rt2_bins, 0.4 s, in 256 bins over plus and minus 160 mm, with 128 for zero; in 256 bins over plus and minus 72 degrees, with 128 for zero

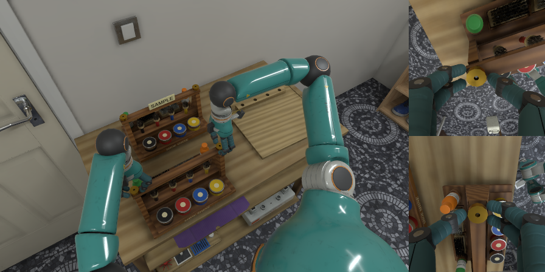R 424 -258 182, 0 -1 -100, -89 46 0, 28, tips 0 -23 145, 12 22 146, -12 22 147. L 571 14 182, -1 0 -100, -77 -63 1, 29, tips 0 24 145, 12 -23 147, -12 -22 147. Base. Camera 198 233 924, 31 -53 -79, -87 -49 -1

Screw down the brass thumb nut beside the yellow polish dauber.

0 128 129 128 127 128 217 196 128 128 128 128 129 128 128 128 128 129 127 128 129 128 218 195 128 128 128 128 128 128 128 128 128 128 128 128
